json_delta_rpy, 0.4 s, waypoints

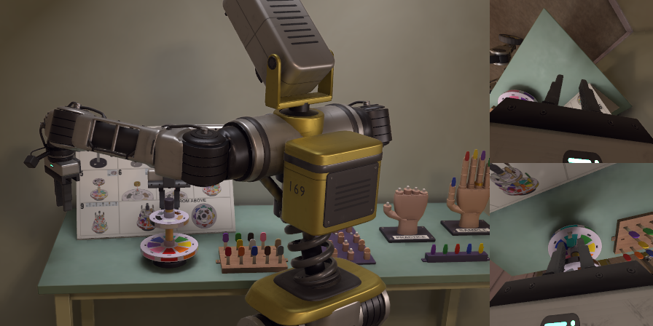R 481 49 105, -16 8 -98, -50 -87 1, 24. L 581 300 152, 0 0 -100, 100 3 0, 32. Base. Camera -931 851 774, 76 -57 -31, -59 -81 3

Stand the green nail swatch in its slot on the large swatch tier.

{"right": {"position": {"x": -9.3, "y": -60.4, "z": 19.5}, "rotation": {"roll": 0.0, "pitch": 0.1, "yaw": 0.0}}, "left": {"position": {"x": 0.0, "y": -0.2, "z": 0.0}}, "base": {"forward": -0.1, "left": 0.0, "turn_left": 0.0}}
